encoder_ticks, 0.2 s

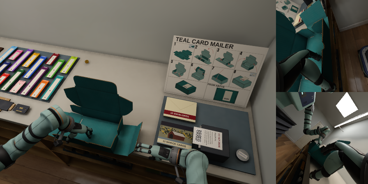R joints 19 49 -9 88 156 -92 -58, 426 -242 885, 4 67 -74, 5 74 67, 65, tips 13 0 104, 18 79 106, 4 78 105. L joints 42 17 -31 111 88 -139 60, 417 56 872, -21 27 -94, -63 70 34, 81, tips 13 7 102, 18 -88 104, 3 -90 105. Torso joints 238. Base. Camera 181 -302 1617, 59 19 -79, 27 -96 -2
2260,2609,1941,3050,3818,1004,1389,65,13,0,104,18,79,106,4,78,105,2524,2239,1700,3306,3055,468,2733,81,13,7,102,18,-88,104,3,-90,105,238,0,0,2048

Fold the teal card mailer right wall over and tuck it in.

2346,2606,1897,3042,3838,975,1440,66,12,0,104,18,79,106,4,78,105,2523,2238,1694,3287,3069,465,2729,81,12,6,103,18,-89,104,4,-92,106,238,0,0,2048
